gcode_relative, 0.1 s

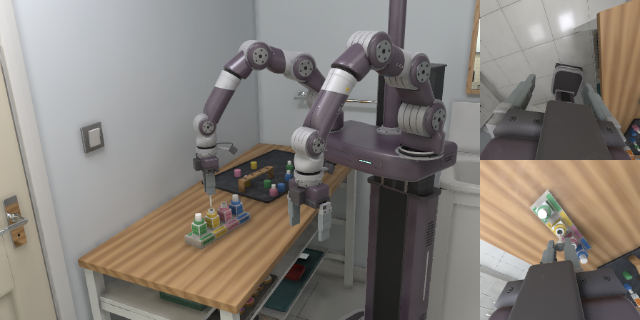R 489 -298 169, 1 0 -100, -24 -97 0, 19. L 482 172 212, 0 0 -100, 0 -100 0, 94. Base. Camera 1182 909 742, -53 -78 -32, -82 58 -5

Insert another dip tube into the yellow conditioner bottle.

T1 G91 G1 X0.2 Y0.1 Z-6.4 A0.2 B-0.2 C0.0 S14.6
